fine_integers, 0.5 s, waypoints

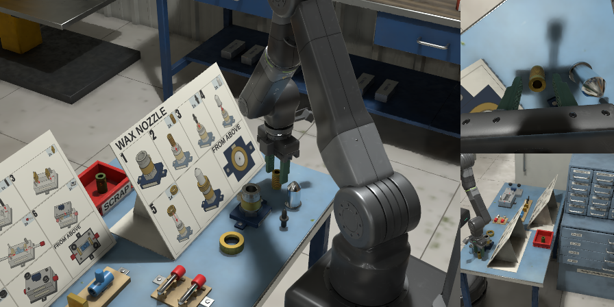R 443 -217 45, 0 0 -100, -96 27 0, 46. Base. Camera -357 892 1083, 53 -62 -58, -76 -65 -1
44291,-21681,4491,-18938,25041,14,4600,0,0,0

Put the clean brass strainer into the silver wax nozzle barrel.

44348,-21741,4531,-18945,25044,39,906,-4,-5,0
